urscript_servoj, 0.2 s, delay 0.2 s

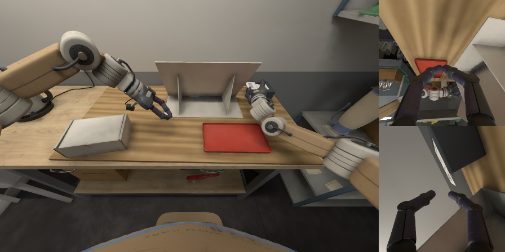R joints 57 33 -74 74 30 -44 -91, 700 -335 127, 97 -21 -11, 1 50 -87, 26, tips 0 -22 146, 0 21 147. L joints 90 29 -75 85 -70 13 -21, 474 82 132, 10 -59 -80, 99 17 0, 0, tips 0 9 145, 0 -5 146. Torso joints 515. Base. Head 0 48. Camera 101 0 483, 66 0 -75, 0 -100 0
servoj([0.9888, 0.5764, -1.2970, 1.2835, 0.5288, -0.7604, -1.5812]) # right
rq_move(203) # right
set_thumb([0.000, -0.022, 0.146]) # right
set_index([0.000, 0.021, 0.147]) # right
servoj([1.5765, 0.5057, -1.3123, 1.4804, -1.2261, 0.2187, -0.3675]) # left
rq_move(255) # left
set_thumb([0.000, 0.009, 0.145]) # left
set_index([0.000, -0.005, 0.146]) # left
set_torso([0.515])
set_base([0.000, 0.000, 0.0000])
set_head([0.0016, 0.8393])

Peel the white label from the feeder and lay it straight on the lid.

servoj([0.9817, 0.4590, -1.3051, 1.0031, 0.5098, -0.6007, -1.5069]) # right
rq_move(202) # right
set_thumb([0.000, -0.022, 0.147]) # right
servoj([1.5761, 0.5063, -1.3119, 1.4816, -1.2260, 0.2189, -0.3673]) # left
set_thumb([0.000, 0.006, 0.144]) # left
set_index([0.000, -0.001, 0.145]) # left
set_base([0.000, 0.000, -0.0002])
set_head([0.0035, 0.8375])
